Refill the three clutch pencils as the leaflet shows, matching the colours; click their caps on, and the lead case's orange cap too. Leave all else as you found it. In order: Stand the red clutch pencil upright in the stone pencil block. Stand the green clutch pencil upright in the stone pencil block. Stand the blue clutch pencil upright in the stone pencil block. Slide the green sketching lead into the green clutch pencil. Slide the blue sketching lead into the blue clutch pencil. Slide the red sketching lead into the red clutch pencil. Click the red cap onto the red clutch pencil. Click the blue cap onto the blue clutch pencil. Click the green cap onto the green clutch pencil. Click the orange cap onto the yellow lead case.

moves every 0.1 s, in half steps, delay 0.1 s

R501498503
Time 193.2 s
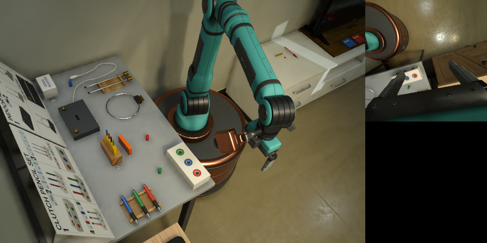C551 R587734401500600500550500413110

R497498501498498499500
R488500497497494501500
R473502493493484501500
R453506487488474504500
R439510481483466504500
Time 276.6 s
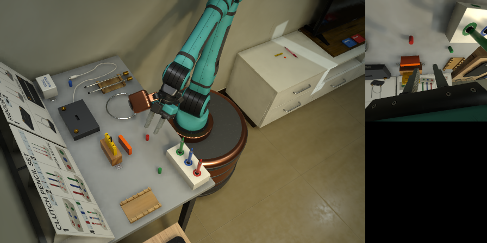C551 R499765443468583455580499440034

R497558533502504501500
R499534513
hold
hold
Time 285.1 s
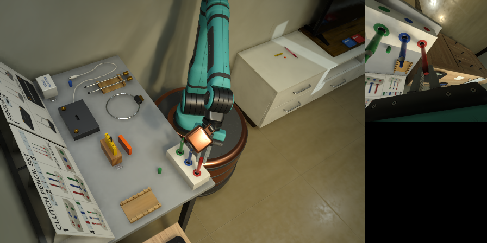C551 R546757405486584447597500475014

hold
hold
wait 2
R499482502
R495464502500502500504
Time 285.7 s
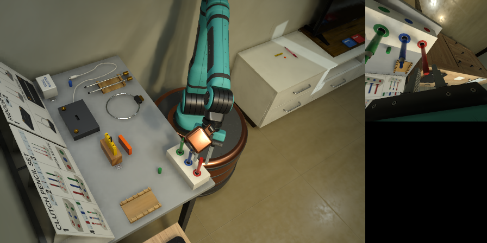C551 R546757405486584447597500475030

R470438509500504500500
R441424517497508501500
R411420526497512501500
R394422531497514501500
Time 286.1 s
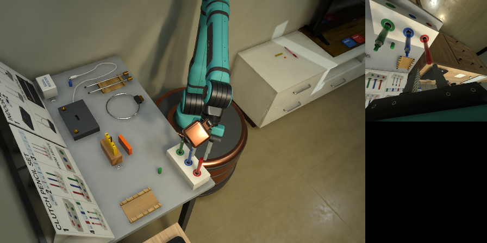C551 R542749406485584447596500473034

R382430538499514502500
R377434540498516504500
R375444545498516504500
R373450551497518503500
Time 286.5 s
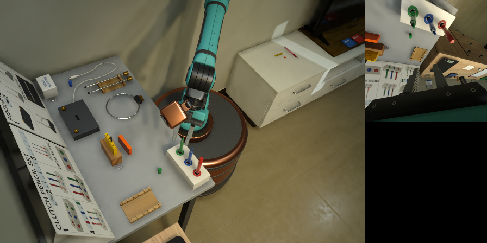C551 R523737412481583448594499465034

R372460557497516503500
R372464561498518504500
R373472564498518504500
R375478567498518504500
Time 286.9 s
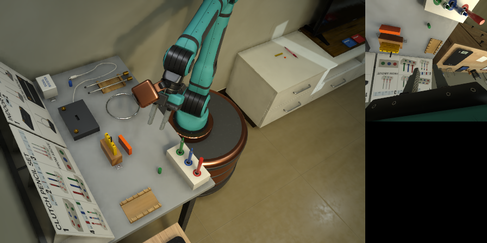C551 R501729422475582448590499456034

R375484571498518504500
R378488575498518504500
R380492580498518504500
R381496582498516504500
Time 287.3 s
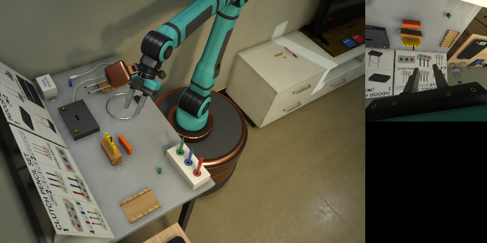C551 R480726434469581450585500447034

R383500588498516504500
R386504591498518504500
R391510595500518504500
R394514597500518504500
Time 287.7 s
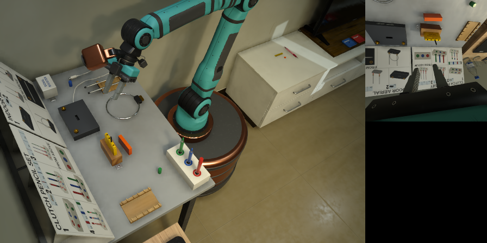C551 R460726449464580452580500440034

R397518600500518504500
R401522602499518502500
R405530603499516502500
R407540604499516502500
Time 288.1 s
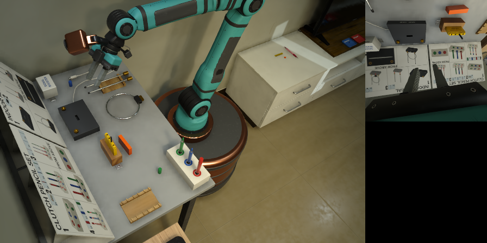C551 R442729466458579455573500432034

R411552604499516502500
R418562602498516504500
R426572599499516502500
R433580598501514503500
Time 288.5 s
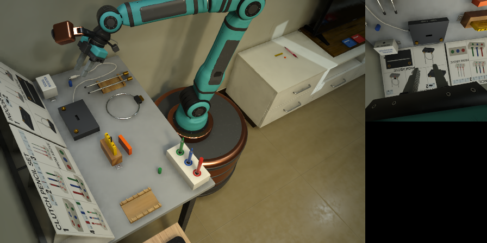C551 R427737483454578458567499426034

R438588596501514503500
R444596592501512503500
R448602589499512502500
R451604586499512502500
